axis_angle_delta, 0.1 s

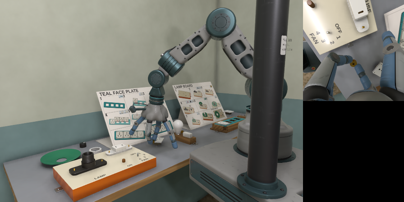R 449 168 78, 15 6 -99, 63 -77 5, 15, tips 0 -16 157, 103 0 153, 0 18 158, -102 0 154. Base. Camera -325 525 374, 90 -41 -15, -42 -91 -2

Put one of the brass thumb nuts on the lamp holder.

position: 0.9 2.7 4.5; rotation: 0.34 -0.88 0.34 14.8; gripper: 0.0; thumb: 0.0 0.5 -0.2; index: -0.1 0.0 0.0; middle: 0.0 -0.9 -0.4; ring: 0.0 0.0 0.0
